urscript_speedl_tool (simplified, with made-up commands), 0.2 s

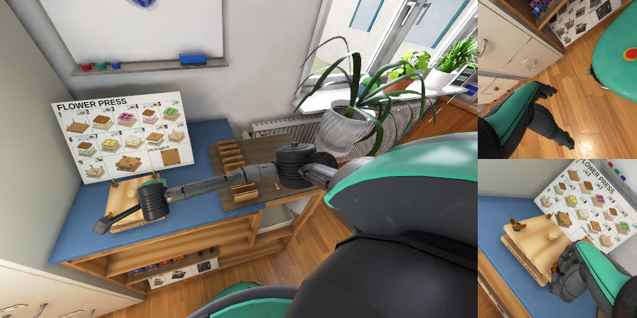R -250 504 276, -5 100 8, -60 -10 80, 7, tips 18 30 107, 18 60 108, 7 45 63, -10 43 56, -22 42 51. L -328 911 -265, 2 92 -39, 52 -34 -78, 96, tips 15 12 123, 21 -106 124, 4 -106 125, -13 -107 122, -28 -104 102. Base. Head -33 43. Camera 1368, 2 72 70, 100 -3 0

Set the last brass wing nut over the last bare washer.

right: speedl(in_tool([0.001, 0.000, -0.003, 0.00, 0.00, 0.00]), a=5)
right: rq_move(210)
right: set_thumb([-0.005, -0.019, 0.000])
right: set_index([-0.005, 0.023, -0.001])
right: set_middle([0.000, 0.004, 0.027])
right: set_ring([0.002, -0.012, 0.021])
right: set_little([-0.004, -0.001, 0.013])
left: speedl(in_tool([0.000, 0.000, 0.000, 0.00, 0.00, 0.00]), a=5)
left: rq_move(0)
left: set_thumb([0.000, 0.000, 0.000])
left: set_index([0.000, 0.000, 0.000])
left: set_middle([0.000, 0.000, 0.000])
left: set_ring([0.000, 0.000, 0.000])
left: set_little([0.000, 0.000, 0.000])
set_base([0.000, 0.000, 0.00])
set_head([0.00, 0.00])
